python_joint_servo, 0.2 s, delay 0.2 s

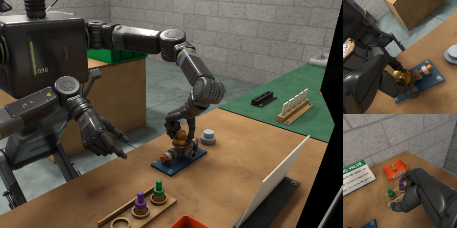R joints 61 33 -75 124 8 -92 141, 498 -49 161, 54 54 -64, 71 -71 0, 45, tips 15 6 124, 15 88 126, 6 44 74, -10 41 66, -21 39 60. L joints 92 22 -107 56 119 -107 -146, 489 203 88, 0 0 -100, 100 2 0, 48, tips 16 -14 124, 24 -77 125, 6 -77 125, -10 -43 56, -22 -42 51. Torso joints 288. Base. Camera 1042 -486 563, -60 69 -40, 75 66 2
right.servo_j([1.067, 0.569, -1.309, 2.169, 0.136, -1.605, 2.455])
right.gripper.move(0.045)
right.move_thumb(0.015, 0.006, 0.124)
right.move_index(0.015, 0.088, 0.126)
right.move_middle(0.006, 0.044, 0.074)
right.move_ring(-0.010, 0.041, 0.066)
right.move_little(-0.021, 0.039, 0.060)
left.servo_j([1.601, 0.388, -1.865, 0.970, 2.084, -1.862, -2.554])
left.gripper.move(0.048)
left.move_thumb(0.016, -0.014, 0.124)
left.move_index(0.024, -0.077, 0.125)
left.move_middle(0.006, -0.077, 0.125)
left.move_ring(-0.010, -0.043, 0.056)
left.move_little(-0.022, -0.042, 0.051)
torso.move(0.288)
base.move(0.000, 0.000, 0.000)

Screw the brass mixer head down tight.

right.move_index(0.016, 0.087, 0.125)
right.move_middle(0.007, 0.043, 0.074)
right.move_little(-0.022, 0.039, 0.059)
left.servo_j([1.591, 0.415, -1.840, 0.969, 2.118, -1.831, -2.446])
left.gripper.move(0.055)
left.move_thumb(0.016, -0.009, 0.124)
left.move_index(0.024, -0.082, 0.125)
left.move_middle(0.006, -0.082, 0.125)
left.move_ring(-0.011, -0.042, 0.056)
left.move_little(-0.021, -0.041, 0.051)
